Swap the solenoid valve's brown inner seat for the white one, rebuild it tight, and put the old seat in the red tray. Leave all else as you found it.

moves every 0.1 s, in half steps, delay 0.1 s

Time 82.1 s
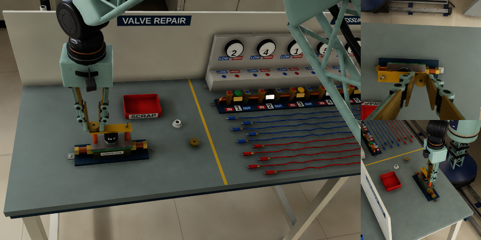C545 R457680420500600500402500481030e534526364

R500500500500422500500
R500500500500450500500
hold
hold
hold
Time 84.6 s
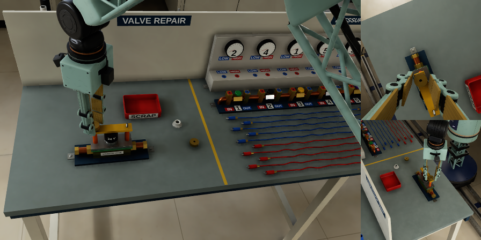C545 R457680420500600500536500593041e534525364

R500500500500582500500
R500500500500582500500
R500500500500582500500
R500500500500582500500
R500500500500582500500
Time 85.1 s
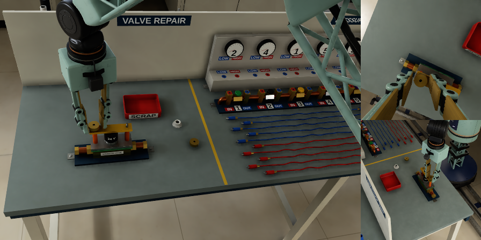C545 R457680420500600500590500543041e534525364

R500500500500584500500
R500500500500584500500
R500500500500582500500
R500502500498582501500
R500500500500582500500
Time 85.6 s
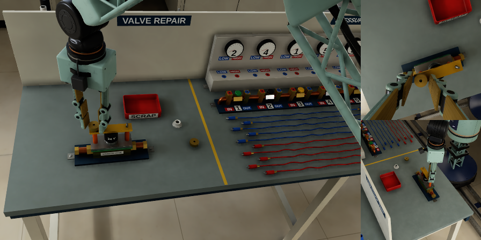C545 R457680420500600500595500469041e534526364

R500500500500582500500
R499500498500584500500
R500500500500584500500
R500500500500582500500
R500500500500582500500
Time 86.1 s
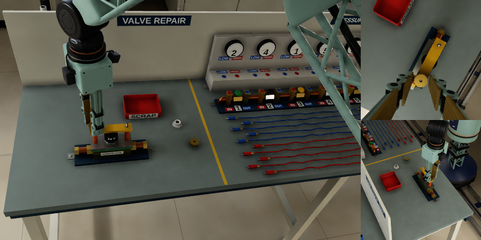C545 R457681420500600500547500412041e534526364

R500500500500572500460
R500500500500516500500
R500500500500454500500
R500500500500420500500
R500500500500414500500
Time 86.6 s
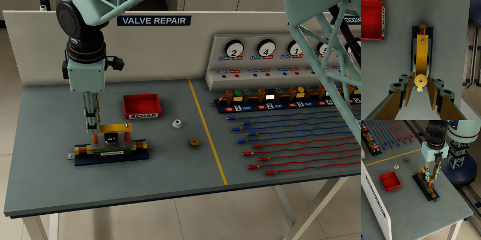C545 R457680420500600500519500402030e534526364

R500500500500416500500
R500500500500418500500
R500500500500416500500
R500500500500416500500
R500500500500418500500
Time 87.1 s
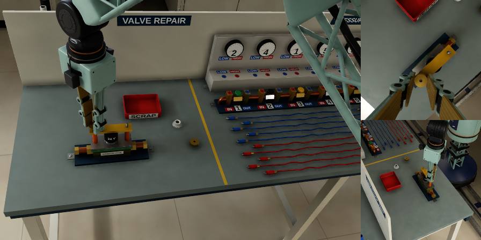C545 R457680420500600500582500443030e534526364

R500500500500418500500
R500500500500416500500
R500500500500418500500
R500500500500418500500
R500500500500418500500
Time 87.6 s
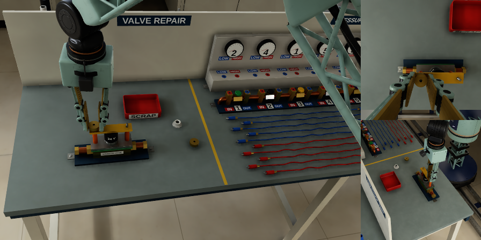C545 R457680420500600500599500515030e534526364

R500500500500416500500
R500500500500416500500
R500500500500418500500
R500500500500418500500
R500500500500416500500
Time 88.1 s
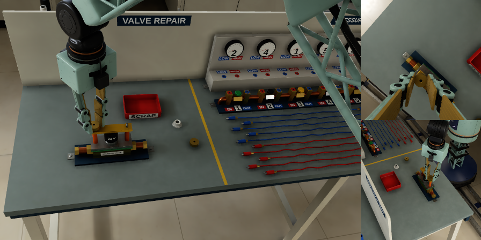C545 R457680420500600500561500579030e534525364

R500500500500416500500
R500500500500418500500
R500500500500418500500
R500500500500416500500
R500500500500416500500
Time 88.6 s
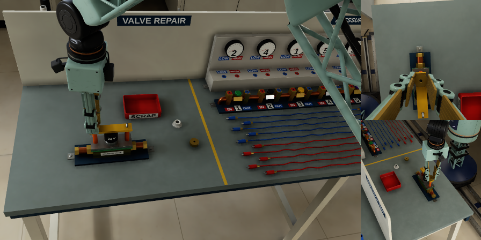C545 R457680420500600500490500600030e534525364

R500500500500418500500
R500500500500418500500
R500500500500418500500
R500500500500416500500
R500500500500416500500
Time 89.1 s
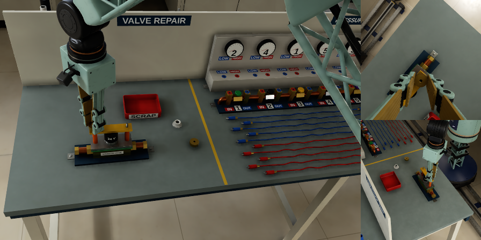C545 R457680420500600500425500566030e534525364

R500500500500418500500
R500500500500418500500
R500500500500416500500
R500500500500416500500
R500500500500416500500
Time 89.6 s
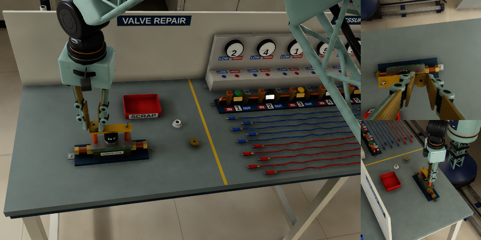C545 R457680420500600500400500495030e534525364

R500500500500418500500
R500500500500424500500
R500500500500450500500
hold
hold
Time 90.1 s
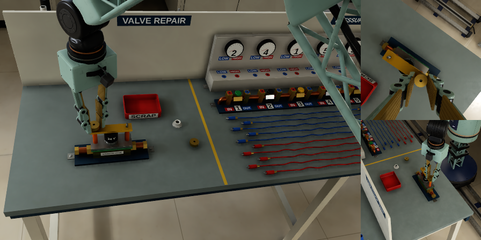C545 R457680420500600500424500435030e534525364

hold
R500500500500534500511
R500500500500568500500
R500500500500582500500
R500500500500584500500
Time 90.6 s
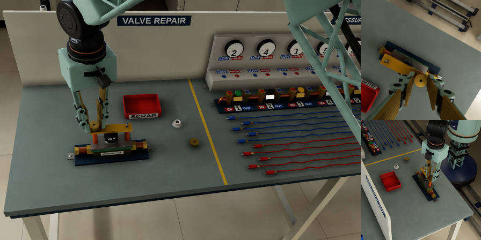C545 R457680420500600500412500453038e534525364

R500500500500584500500
R500500500500582500500
R500500500500582500500
R500500500500584500500
R500502500500582500500
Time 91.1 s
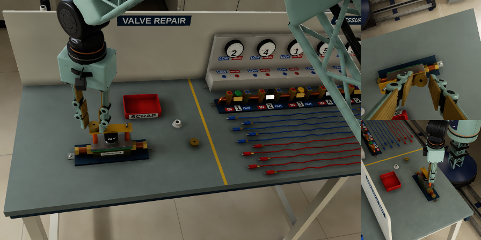C545 R457680420500600500404500527041e534525364

R500500500500582500500
R500500500500582500500
R500500500500582500500
R500500500500584500500
R500500500500584500500
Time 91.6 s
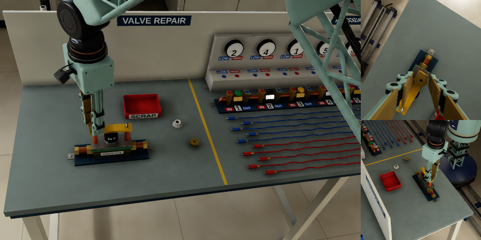C545 R457680420500600500449500586041e534525364

R500500500500582500500
R498500501500582500500
R498500501500582500500
R500500500500582500500
R500500500500582500500
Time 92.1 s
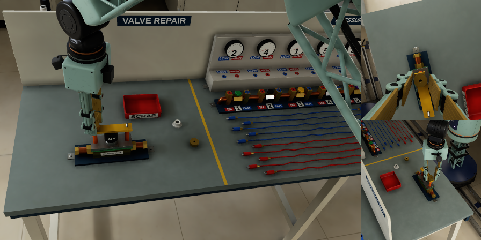C545 R457680420500600500522500598041e534525364

R500500500500584500500
R500500500500584500500
R500500500498584501500
R500500500498582501500
R500500500500582500500
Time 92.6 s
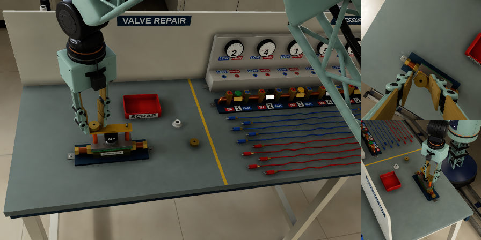C545 R457680420500600500583500555041e534525364

R499500498500582500500
R500500500500582500500
R500500500500582500500
R500500500500582500500
R500500500500582500500
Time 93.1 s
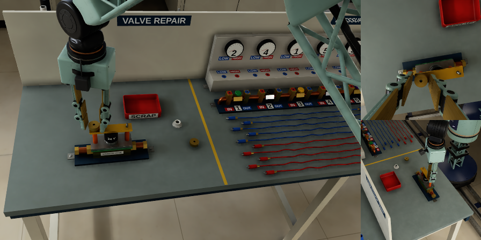C545 R457680420500600500599500483041e534525364

R500500500500584500500
R500500500500584500500
R500500500500582500500
R500500500500582500500
R500500500500582500500
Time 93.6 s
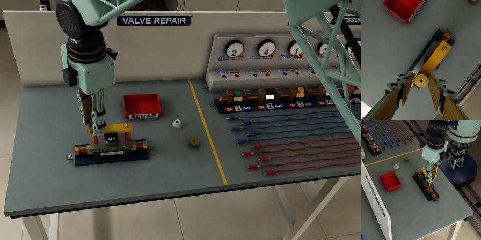C545 R457680420500600500560500420041e534526364

R500500500500582500500
R500500500500572500460
R500500500500516500500
R500500500500454500500
R500500500500422500500
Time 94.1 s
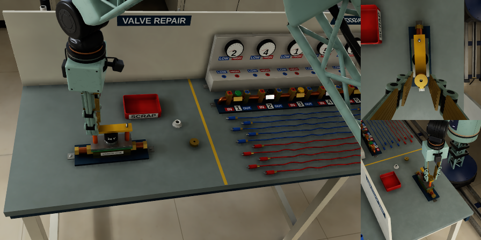C545 R457680420500600500507500400041e534526364

R500500500500416500500
R500500500500416500500
R500498500500416500500
R500498500500418500500
R500498500500418500500
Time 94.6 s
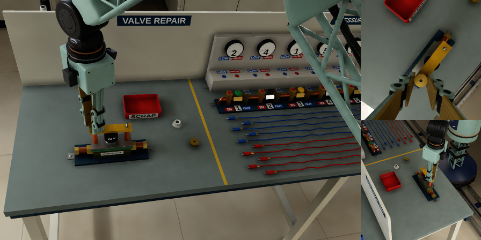C545 R457680420500600500573500431030e534526364

R500498500500416500500
R500498500500416500500
R500498500500418500500
R500498500500418500500
R500498500500416500500
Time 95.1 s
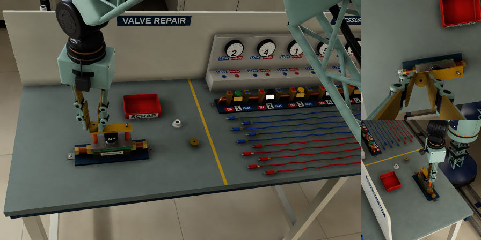C545 R457680420500600500600500500030e534525364

R500496500500416500500
R500496500500418500500
R498496501500418500500
R498496501500418500500
R498496501500416500500
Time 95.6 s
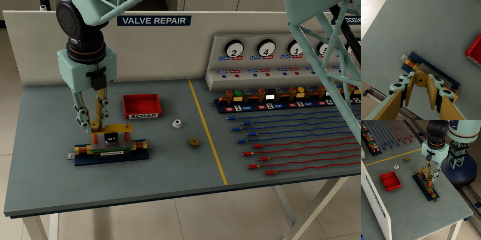C545 R457680420500600500573500569030e534525364

R500496500500416500500
R500496500500416500500
R500496500500418500500
R498494501500418500500
R498494501500418500500
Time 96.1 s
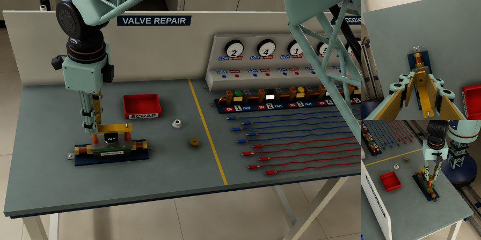C545 R457680420500600500505500600030e534525364

R500494500500416500500
R500494500500418500500
R500494500500418500500
R500494500500416500500
R500494500500416500500
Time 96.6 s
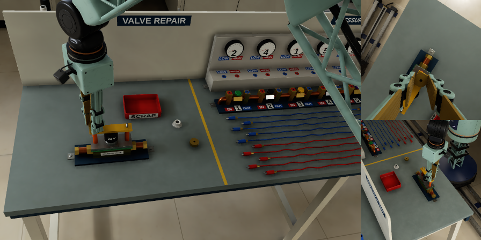C545 R457680420500600500435500576030e534525363

R500498500500418500500
R500500500500418500500
R500500500500418500500
R500500500500418500500
R500500500500416500500
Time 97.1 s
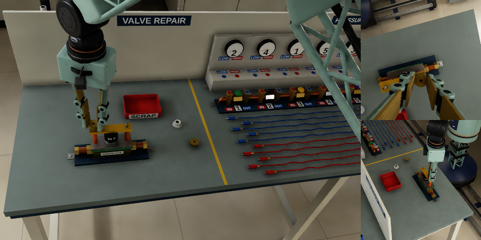C545 R457679420500600500401500511030e534525363

R500498500500416500500
R500498500500418500500
R500498500500424500500
R500500500500452500500
R500500500500482500500
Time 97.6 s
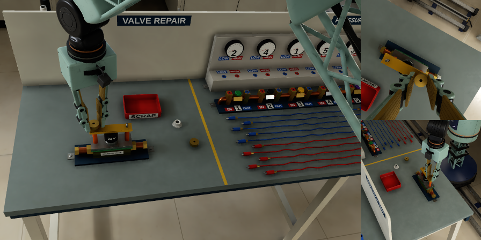C545 R457679420500600500420500440030e534525363

hold
hold
R500476500500516500500
R495456503500532500500
R474458516500540500500
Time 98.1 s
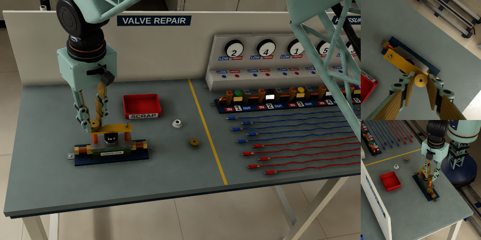C545 R457678420500600500422500437030e535524363

R450486530499540498500
R434530542499540498500
R428562546500540500500
R429588545502540503500
R436598541502540503500
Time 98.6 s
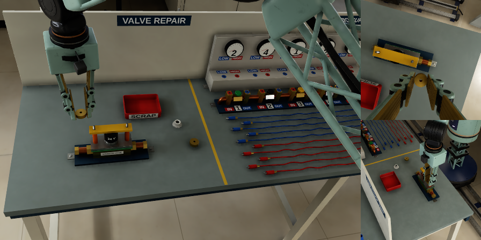C545 R445678428502600499405501469030e527536368

R444602534505540504500
R452606529505540504500
R469598519505540504500
R482582513503540505500
R491556505503540505500
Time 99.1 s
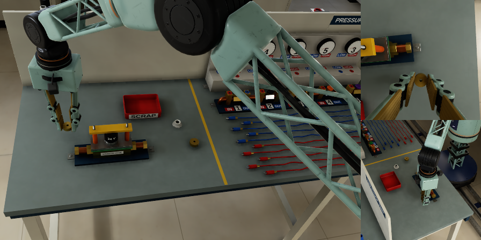C545 R432703436502600499400502505030e515563376

R498532501502538503500
R502514499501524502500
hold
hold
R500502500500500500515
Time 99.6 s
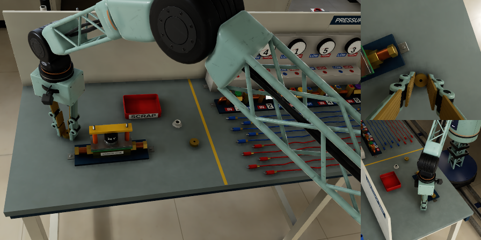C545 R431711437499600500405500530030e514567377

hold
hold
hold
hold
hold
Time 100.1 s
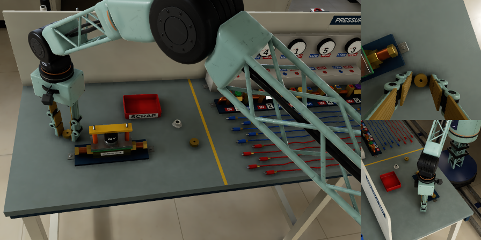C545 R431711437499600500405500530046e514567377

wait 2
R502480499
R503456498500502500496
R513424494500510500500
R525410492499520498500
R538402486499532498500
R550406481499540498500
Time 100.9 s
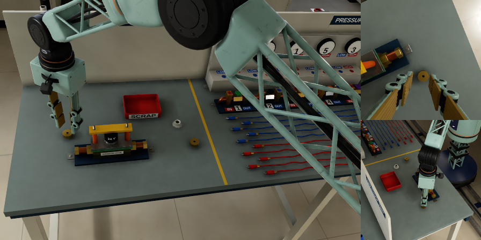C545 R434698436499600500407499537042e518556375

R563416476499550498500
R573424474498558497500
R585438470496564498500
R591456468496570498500
R594482466495572496500
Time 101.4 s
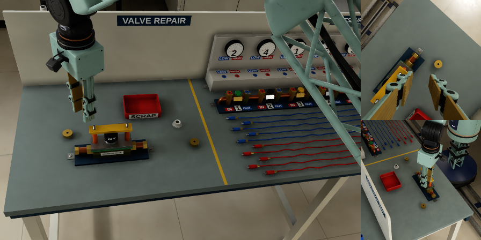C545 R450677429498600501434498575042e532530368

R588510467497568495500
R561538477497550495500
R534550486497526495500
R511542495498510497500
R503526501
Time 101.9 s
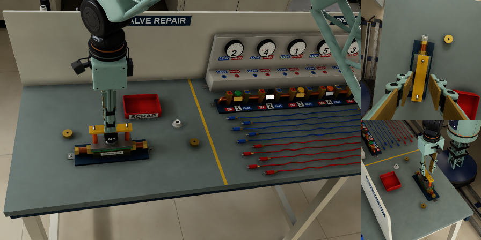C545 R468680423499600501477499597042e540520365

R502508499499500498500
R500506500
hold
hold
R500500500500500500460
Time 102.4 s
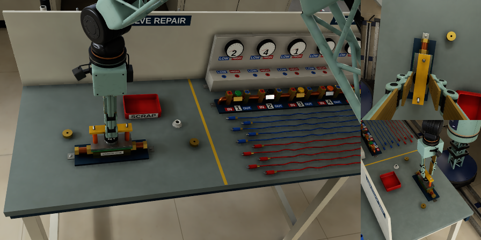C545 R469684422500600500479500598042e539522366

R500500500500500500460
R500500500500500500460
hold
hold
hold
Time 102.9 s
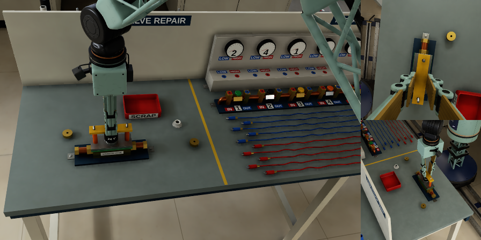C545 R469684422500600500479500598027e539522366

R500498500
R500482500
R500462500
R500438500
R501434495
R506458471
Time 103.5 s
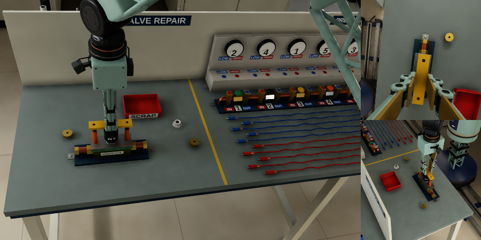C545 R469677422500600500479500598027e541519364

R512500446
R514544435
R514572435
R511594444
R510600454
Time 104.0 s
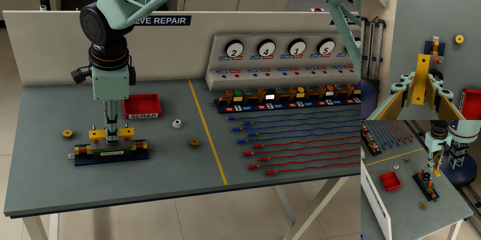C545 R472679410500600501479499598027e542514358

R506602468
R505602478
R503590489
R502570496
R502544499
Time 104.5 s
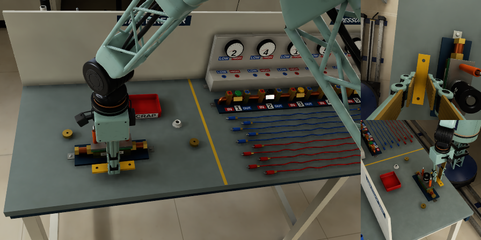C545 R473706402501600500479500598027e531527362

R500524500
R502508499
R500504500
hold
hold
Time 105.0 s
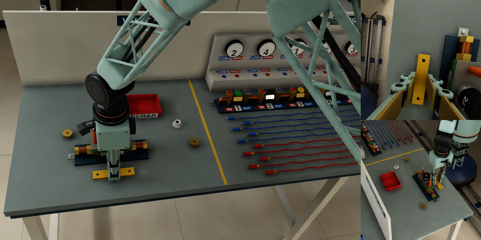C545 R473712402500600500478500598027e529530363

R500504500500500500515
hold
hold
hold
hold
hold
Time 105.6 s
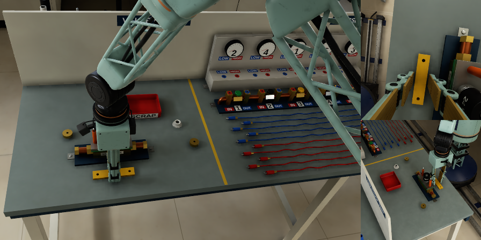C545 R473712402500600500478500598041e529531363

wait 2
R500484500
R500462500
R500428500
R500406500
R501394506
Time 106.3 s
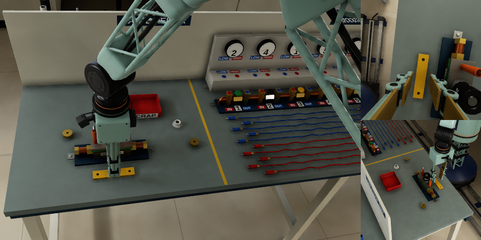C545 R473702402500600500478500598042e532526361

R504394514500500500488
R509400527499500498500
R513404541
R518418560
R522436571
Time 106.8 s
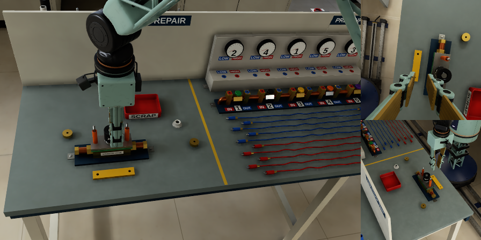C545 R475675409499600500478499598030e544511356

R525476579
R522516575
R515564552
R507590524
R501586506
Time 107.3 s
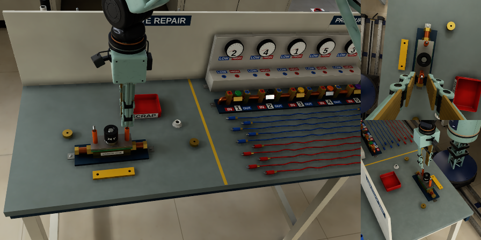C545 R481677425500600499478501598030e548514366

R500568500
R501542497
R500524500
hold
R500502500
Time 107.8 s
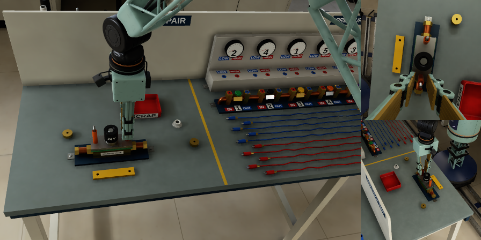C545 R481690425500600500478500598030e543522370

hold
hold
R500500500500500500470
hold
hold
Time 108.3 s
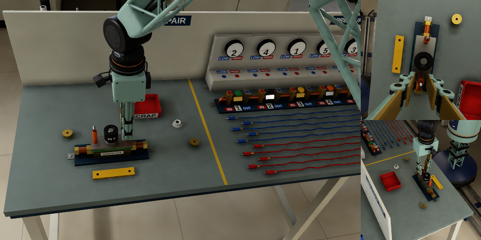C545 R481690425500600500478500598027e543522370

hold
hold
hold
R500498500
R500480500
R500458500
